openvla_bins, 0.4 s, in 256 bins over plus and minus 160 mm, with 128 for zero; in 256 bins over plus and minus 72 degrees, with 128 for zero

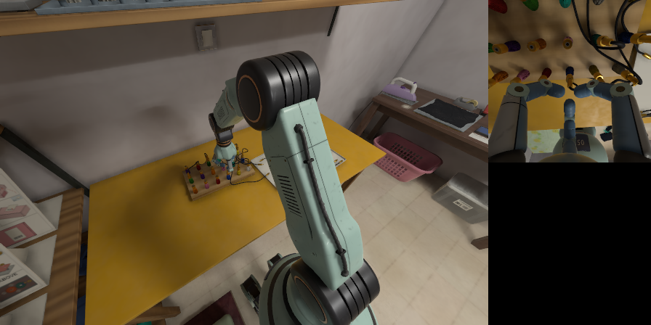R -80 20 768, 0 67 75, 99 7 -7, 17, tips 0 -17 131, 14 8 131, -14 8 131. Base. Head -34 49. Camera 713, 0 -66 -75

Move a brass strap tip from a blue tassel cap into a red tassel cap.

128 141 143 128 119 119 21 128 128 128 128 128 128 129 128 128 128 128 128 128 128
